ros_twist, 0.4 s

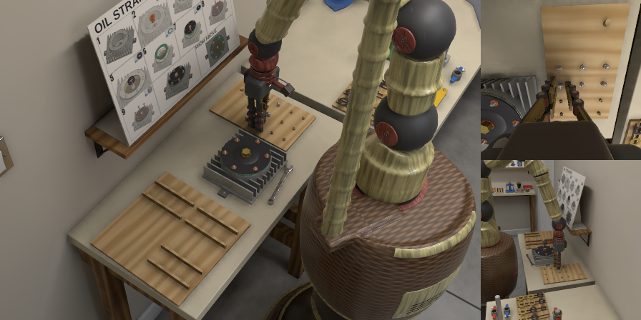R 443 97 31, 0 0 -100, 45 -89 1, 20. Camera -601 755 1329, 56 -32 -77, -47 -88 3

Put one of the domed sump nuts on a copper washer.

twist: {linear: {x: 0.001, y: 0.002, z: -0.002}, angular: {x: 0.02, y: 0.00, z: -0.02}}
gripper: {position: 0.000}
